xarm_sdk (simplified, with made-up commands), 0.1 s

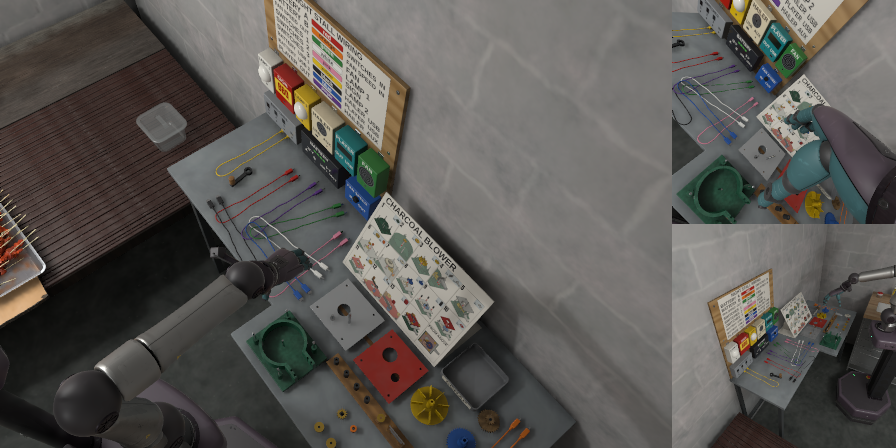R 479 -14 388, 0 0 -100, 100 0 0, 96, tips 15 -12 123, 21 106 124, 4 106 125, -13 107 122, -28 104 102. Base. Camera 73 -430 1634, 42 27 -87, 57 -82 1
arm.set_servo_cartesian([479.3, -14.1, 388.2, -180.0, 0.0, 90.0])
arm.set_gripper_position(850)
arm.move_thumb(14.9, -12.0, 123.1)
arm.move_index(21.1, 105.6, 124.3)
arm.move_middle(3.9, 106.3, 125.3)
arm.move_ring(-12.6, 106.7, 121.6)
arm.move_little(-28.2, 104.3, 102.2)
base.move(0.0, 0.0, 0.0)

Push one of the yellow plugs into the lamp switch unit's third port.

arm.set_servo_cartesian([479.3, -14.6, 388.0, -180.0, 0.0, 90.0])
base.move(6.9, 15.3, -0.5)
